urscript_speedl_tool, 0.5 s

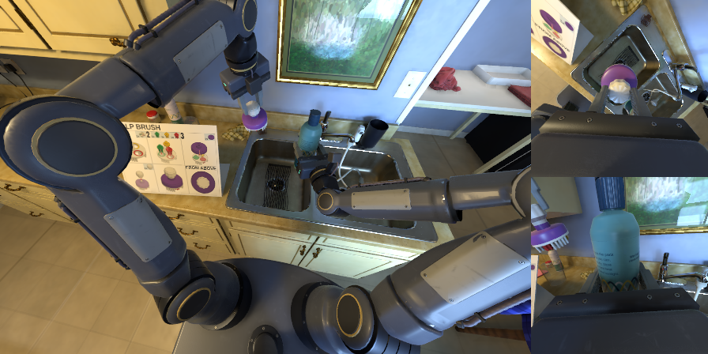R 134 401 437, -19 1 98, 98 0 19, 60. L -39 284 473, 8 96 27, 81 -22 54, 41. Base. Head 10 53. Camera 1586, 0 80 60, 100 0 0

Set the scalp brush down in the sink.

speedl(in_tool([-0.001, 0.001, 0.001, 0.00, 0.00, 0.00]), a=5) # right
rq_move(139) # right
speedl(in_tool([0.010, 0.015, 0.234, 0.13, -0.11, -0.28]), a=5) # left
rq_move(184) # left
set_base([0.000, 0.000, 0.000])
set_head([0.00, 0.00])
